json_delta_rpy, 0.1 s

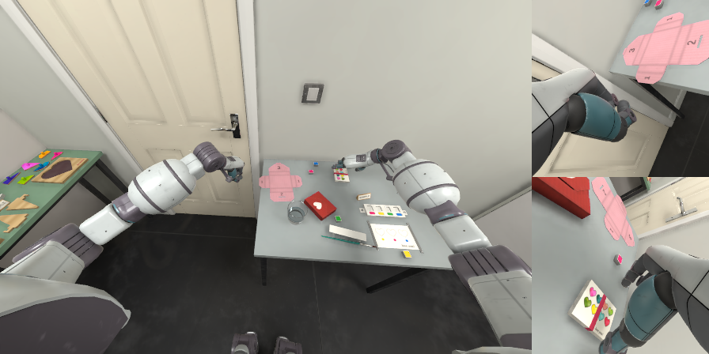R 810 -331 874, 52 0 -86, 1 100 1, 70, tips 22 -5 153, 22 116 155, 9 54 93. L 654 231 893, 5 20 -98, -87 49 5, 0, tips 48 -78 127, 30 -53 80, 8 -50 80. Base. Camera 115 9 1540, 66 8 -75, 12 -99 0

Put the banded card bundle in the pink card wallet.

{"right": {"position": {"x": 2.9, "y": -0.1, "z": -10.9}, "grip": 0.53, "thumb": {"thumb_x": 0.4, "thumb_y": 4.8, "thumb_z": 0.6}, "index": {"index_x": 0.0, "index_y": -5.4, "index_z": 0.5}, "middle": {"middle_x": 0.0, "middle_y": 0.0, "middle_z": -1.4}}}
